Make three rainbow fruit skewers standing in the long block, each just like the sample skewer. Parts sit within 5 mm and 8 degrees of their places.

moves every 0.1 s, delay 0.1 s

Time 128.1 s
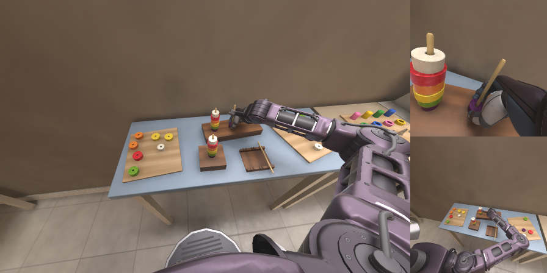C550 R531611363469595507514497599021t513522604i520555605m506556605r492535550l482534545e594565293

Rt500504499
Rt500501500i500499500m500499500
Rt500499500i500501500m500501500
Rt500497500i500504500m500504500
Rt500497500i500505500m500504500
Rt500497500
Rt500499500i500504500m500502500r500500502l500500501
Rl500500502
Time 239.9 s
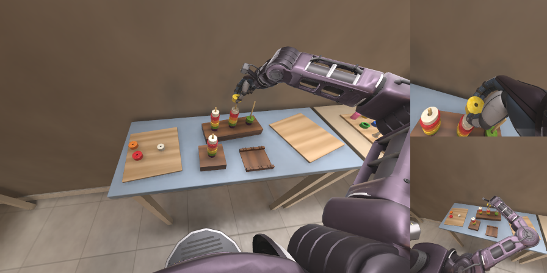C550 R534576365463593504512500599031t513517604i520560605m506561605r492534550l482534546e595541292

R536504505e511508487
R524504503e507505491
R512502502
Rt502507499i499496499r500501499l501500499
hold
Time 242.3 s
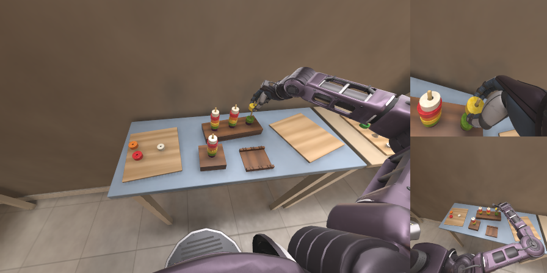C550 R551591368465594505513499599031t513517604i520560605m506561605r492535549l482534545e601547285

R501527498
R500516499
R499508499
Rt501507499i500497500m499496498
R499500499
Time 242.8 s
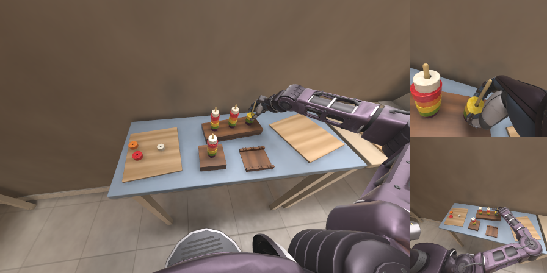C550 R552602367465594505513499599031t513517604i520560605m506561605r492535549l482534545e601551286

hold
hold
Rt500503500i500498500m500498500
Rt499500500i500501500m501500500
Rt500498500i500502500m500502500
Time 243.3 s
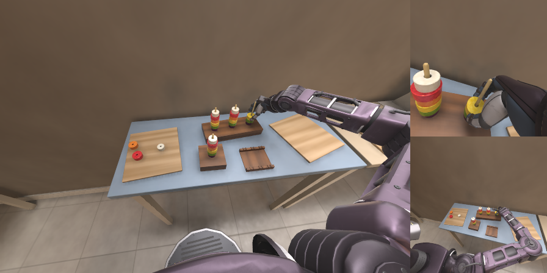C550 R552602367465594505513499599031t513516605i520560606m505561605r492535549l482534545e601551286

Rt500496500i500505500m500504500
hold
Rt500498500i500504500r500500501l500500501
Rm500501500r500499503l500500502
Rm500501500r500499504l500500503
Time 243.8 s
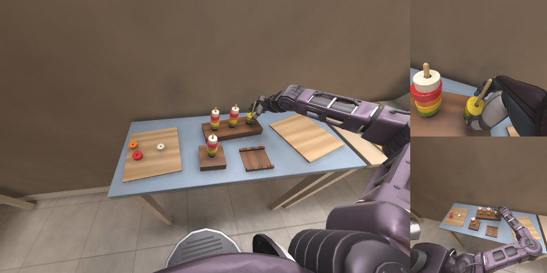C550 R552602367465594505513499599040t513513605i520565606m505565605r492535550l482534545e601551286

R501495499r500499504
R503487499
R508475498t500501500i499499500m500499500r500500502l500499502
R514461497l500499502e506489489
R515451496500498500500i500499500
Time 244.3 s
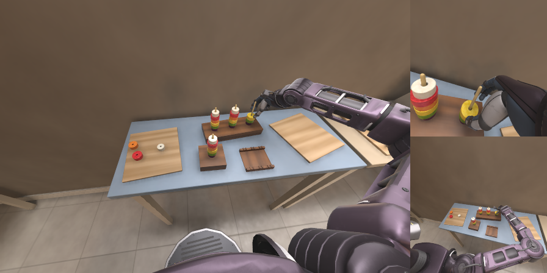C550 R555595367465594505514499599040t513513605i520566606m505565605r492534555l482533549e602550284

R511448495500497500500t500501500
R495457493500495500500
R473472492500494500500
R456487491500493500500
R447497491500493500500
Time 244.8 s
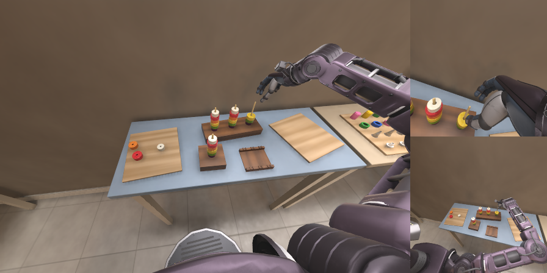C550 R551574364465593503506499600038t513514605i520565606m505564605r492534555l482533550e602544282

R443502491500492500500e484489520
R442503491500491500500
R442503490500491500500
R442504490499491501500
R443504490499492501500
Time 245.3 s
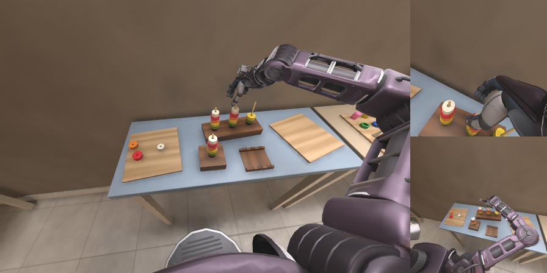C550 R522575359465594497490499600038t513514605i520565606m505564605r492534555l482533550e594540293

R443503490500492501500e470491524
R443504490500491500500
R444506490500491500500
R444511489500491501500
R446515489500492501500
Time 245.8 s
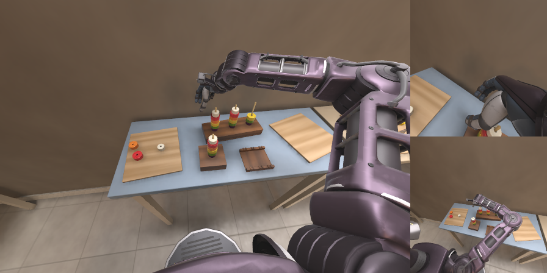C550 R492578354465593491475500597038t513514605i520565606m505564605r492534555l482533550e577536307

R448520489500492501500e463505518
R449524489500491501500
R450526489500491501500
R450526489500492500500
R450526488501492500500e457515510
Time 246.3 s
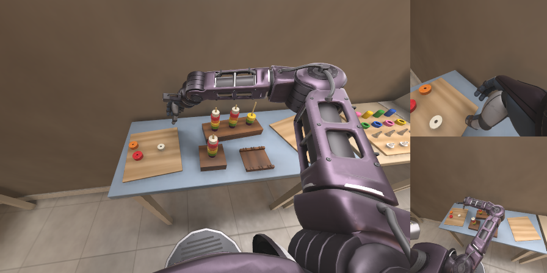C550 R465590349466593485460501592038t513514605i520565606m505564605r492534555l482533550e557541317

R450525488501492501500e456515507
R450526488500493501500e456518504
R450527488500495500500e453520501
R452526488501496500500e453520498
R456523489501497501500e457517495
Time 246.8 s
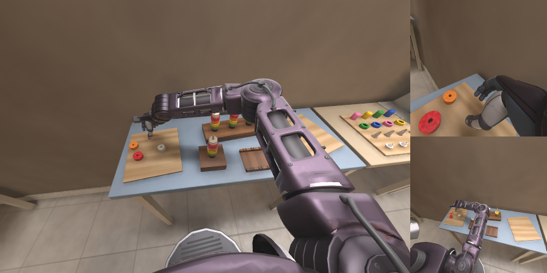C550 R438606343468593480449501586038t513514605i520565606m505564605r492534555l482533550e533551320

R464519492
R476511495
R487506496
R495503498
hold
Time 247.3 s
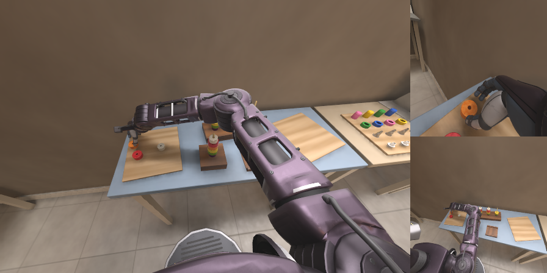C550 R425611340468593480447500585038t513514605i520565606m505564605r492534555l482533550e517555317

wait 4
R501499499
hold
hold
hold
R498505497
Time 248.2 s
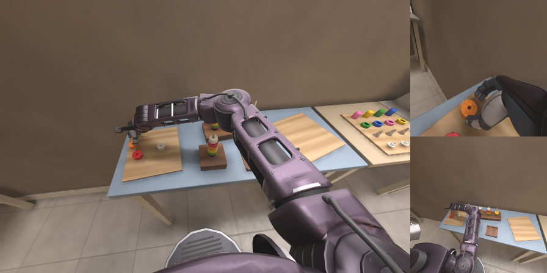C550 R425611341468593480447500585038t513514605i520565606m505564605r492534555l482533550e517556317

R496511496
R495513496500500499500
R496510497
R498505497
hold
